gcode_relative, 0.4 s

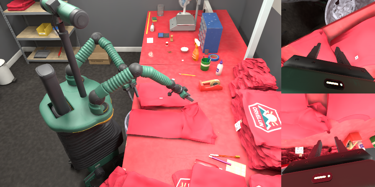R 718 -449 122, 63 -26 -73, 37 93 0, 48. L 378 -160 122, 5 -41 -91, 99 14 -1, 55. Base. Camera -265 -1184 1275, 42 61 -68, 79 -61 -5

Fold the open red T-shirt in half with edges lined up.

T1 G91 G1 X20.7 Y-2.7 Z-10.0 A-1.0 B-2.6 C0.0 S47.8
T2 G91 G1 X-12.7 Y-2.8 Z-11.9 A2.6 B0.4 C13.6 S55.8
